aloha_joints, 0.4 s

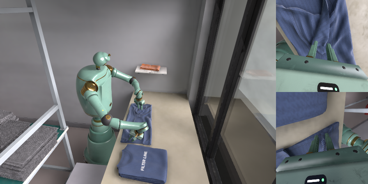R joints 59 39 -65 61 127 -129 -27, 438 -330 836, -50 12 -86, -87 -6 49, 22. L joints 66 24 -80 99 97 -121 -7, 445 107 882, 8 15 -99, 87 -49 -1, 30. Torso joints 362. Base. Camera 676 -1376 1877, -15 87 -47, 98 17 1
[1.144, 0.418, -1.400, 1.722, 1.690, -2.107, -0.119, 0.27, 1.023, 0.678, -1.134, 1.058, 2.223, -2.247, -0.476, 0.20, 0.362, 0.000, 0.000, 0.000]

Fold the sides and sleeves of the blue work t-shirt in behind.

[1.144, 0.418, -1.400, 1.722, 1.690, -2.106, -0.119, 0.27, 1.024, 0.760, -1.097, 1.227, 2.181, -2.182, -0.442, 0.22, 0.362, 0.000, 0.000, 0.000]
